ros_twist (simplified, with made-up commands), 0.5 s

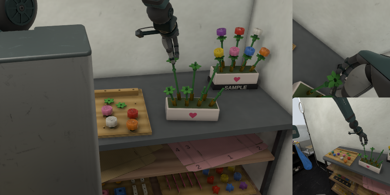R 523 -462 234, -7 -24 -97, 88 -47 6, 27, tips 15 24 125, 24 71 126, 7 61 126. Base. Camera -433 -96 669, 83 -23 -51, -26 -97 2

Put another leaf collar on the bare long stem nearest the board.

twist: {linear: {x: -0.002, y: -0.009, z: -0.036}, angular: {x: 0.00, y: 0.00, z: -0.02}}
gripper: {position: 0.012}
thumb: {thumb_x: 0.000, thumb_y: 0.000, thumb_z: 0.000}
index: {index_x: 0.000, index_y: 0.000, index_z: 0.000}
middle: {middle_x: 0.000, middle_y: 0.000, middle_z: 0.000}
cmd_vel: {linear: {x: 0.000, y: 0.000}, angular: {z: 0.000}}
